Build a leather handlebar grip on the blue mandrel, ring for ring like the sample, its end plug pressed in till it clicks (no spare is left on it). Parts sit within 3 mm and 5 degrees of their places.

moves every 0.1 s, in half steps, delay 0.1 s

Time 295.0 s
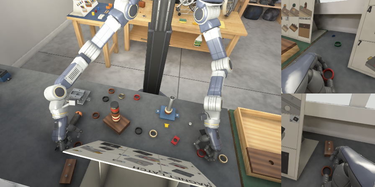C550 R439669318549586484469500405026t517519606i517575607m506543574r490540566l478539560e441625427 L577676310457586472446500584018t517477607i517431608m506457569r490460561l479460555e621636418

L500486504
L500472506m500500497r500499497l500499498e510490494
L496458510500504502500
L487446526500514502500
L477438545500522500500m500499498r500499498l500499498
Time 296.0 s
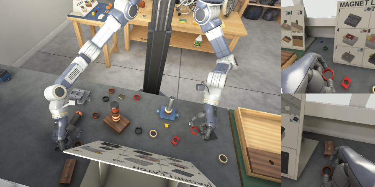C550 R439669318549586484469500405026t517519606i517575607m506543574r490540566l478539560e441625427 L565653329451586484470500596018t517477607i517432608m506455563r490457556l478458551e630634421

L456450575502528500500
L456450575502528500500
L456450573500528502500
L458454573500528502500e508486490
L460460571502526500500e508484488
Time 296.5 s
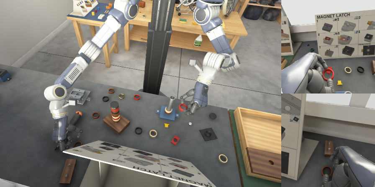C550 R439669318549586484469500405026t517519606i517575607m506543574r490540566l478539560e441625427 L553639350448585497496501600019t517477607i517432608m506455562r490457556l478458551e633632423

L463474561502522500500e502490490
L471488549500518500500
L483508532500512500500
L492520516
L498514506502502502500
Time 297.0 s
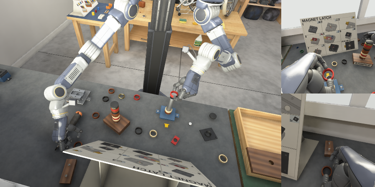C550 R439669318549586484469500405026t517519606i517575607m506543574r490540566l478539560e441625427 L545636363449586506512500599019t517477607i517432608m506455562r490457556l478458551e633631422

hold
hold
L502506502
L502514504
L502516504
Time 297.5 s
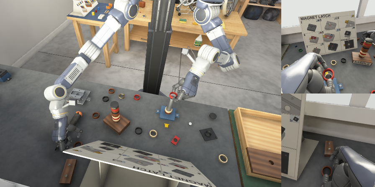C550 R439669318549586484469500405026t517519606i517575607m506543574r490540566l478539560e441625427 L545638364448585507513499599019t517477607i517431608m506455562r490457556l478458551e633633424

L502514502
L502516502
L500518502
L500524502
L502532502e500512518
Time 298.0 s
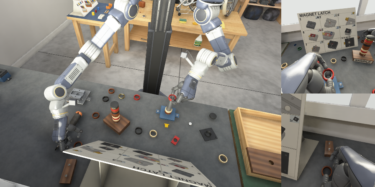C550 R439669318549586484469500405026t517519606i517575607m506543574r490540566l478539560e441625427 L545643364448585507513499599019t517477607i517432608m506455562r490457556l478458551e632636427

L502546502e499516526
L502558502e493524532
L502560502e491524534
L500556504t500497499i501504499e491520530
L500546502t500499500i500502500
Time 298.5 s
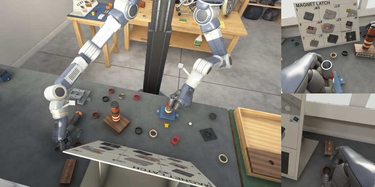C550 R439669318549586484469500405026t517519606i517575607m506543574r490540566l478539560e441625427 L545658364448585507513499599019t517477607i517432608m506455562r490457556l478458551e631641435

L502534502t500501500i500499500
L502516502t500503500i500498500
Lt500504500i500496499
Lt499505500i499496500
Lt499502500i499496500m500501505r500502504l500502504
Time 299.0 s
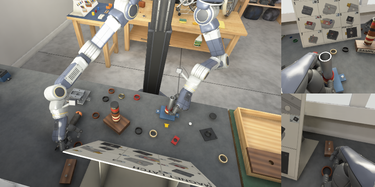C550 R439669318549586484469500405026t517519606i517575607m506543574r490540566l478539560e441625427 L545664364448585507513499599024t517480607i517428608m506455562r490457556l478458551e629644439

L504498502m500502507l500501503
R502498502500498500500 L514494498t500499499m500501508r500502507l501502506
L524488487m500500506r500501504
R502496502 L517488470500502500500m500500505r500500504l500500503
L503492450500506500500r500500502l500500502
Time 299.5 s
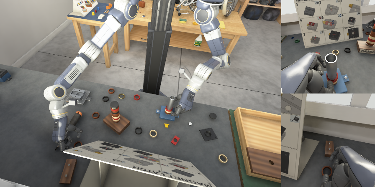C550 R439669318549586484470500405026t517519606i517575607m506543574r490540566l478539560e441625427 L548663361449585507513499599025t516481606i516425608m506456572r490459563l479461557e631643438

L484496432500512500500r500500502l500500502e500458422
L466500417498520500500r500500502e488448404
L454502415498522500500e470450407
L448500423498522500500r500501501
L445500443498520500500
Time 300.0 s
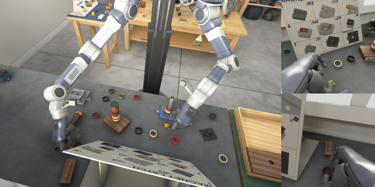C550 R439669318549586484470500405026t517519606i517575607m506543574r490540566l478539560e441625427 L540663341451586516529499596025t516481606i516425608m506457574r490459566l478460559e629631418

L441504461498518502500
L442512481498518500500
L446518495498516500500
L464524503498510500500
L486526504498504500500
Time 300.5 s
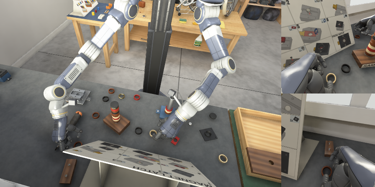C550 R439669318549586484470500405026t517519606i517575607m506543574r490540566l478539560e440625427 L525666333454586523545500589025t516481606i516425608m506457574r490460566l478460559e614625404

L498516504
hold
L502500502
hold
L500500502
L502510504
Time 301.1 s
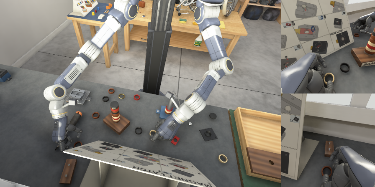C550 R439669318549586484470500405026t517519606i517575607m506543574r490540566l478539560e441625427 L524669334454586523546500589025t516481606i516425608m506457574r490460566l478460559e611626404

L502522504e494502500
L502526502
L502522502t501496500i501505499
L502516504i501505500
L502508502i501505500
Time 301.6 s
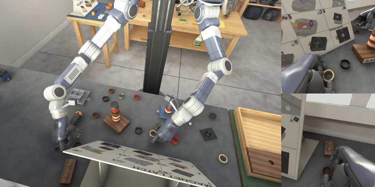C550 R439669318549586484470500405026t517519606i517575607m506543574r490540566l478539560e441625427 L523675334454586523546500589022t517479606i517428608m506457574r490460566l478460559e610628405

Lt500498500i500505500
L502500502t499500500i501505500
Lt499502500i500501499
Lt500499499i501502498m500500498r500499498l501500499
Lt500497499m500500497r500500497l501500497
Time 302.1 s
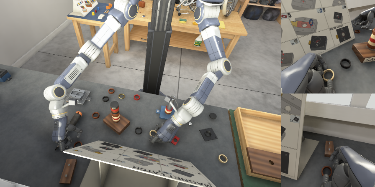C550 R439669318549586484470500405026t517519606i517575607m506543574r490540566l478539560e441625427 L524676334454586523546500589019t517479606i517432608m506457574r490460566l478460559e610628405

Lt500495499i500504499m500500497
Lm500500497r500500497
Lt500497499m500500497r500500497l500500498
Lt500499499i501504499m500500497l500500498
L500494502t500498499i501505499m500500497r500500497l500500498
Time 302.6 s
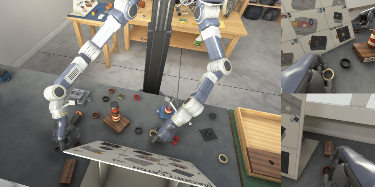C550 R439669318549586484470500405026t517519606i517575607m506543574r490540566l478539560e441625427 L524676334454586523546500589018t517477606i517431607m506457569r491460561l479460555e610628405

L500486502t499500499i500503499r499499498l500499498
L502468502500504500500l500499499
L504450504500508500500i500503499r499499500l500500501
L506426508500514502500m500500501r500499501
L510408514502522500500e515458478
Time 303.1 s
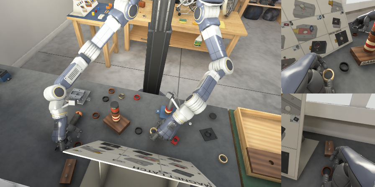C550 R439669318549586484470500405026t517519606i517575607m506543574r490540566l478539560e441625427 L524667334455586525549500587018t517478606i517432607m506457566r490459559l478460554e611626404

L521402528500526500500e524458479
L529406541500528500500t500498499e530468491
L539416557502528500500i500504499e536478501
L548428567502530500500t500497499m500499499r500499499l500499499e540484509
L554442573500528502500m500499498r500499498l500499498e542494517
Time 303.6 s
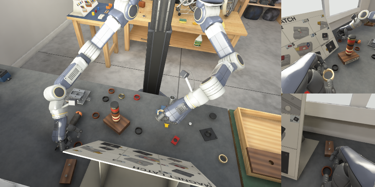C550 R439669318549586484470500405026t517519606i517575607m506543574r490540566l478539560e441625427 L531643345463586535569500572018t517477606i517432608m506456567r490459560l478460555e619617401

L554454575500526502500t500497499i501505498m500500497r500499497e540498521
L548470569502524500500i501506498m500500497l500499498
L539486557502520500500r500499498
L525508537502514500500
L512522518502508500500
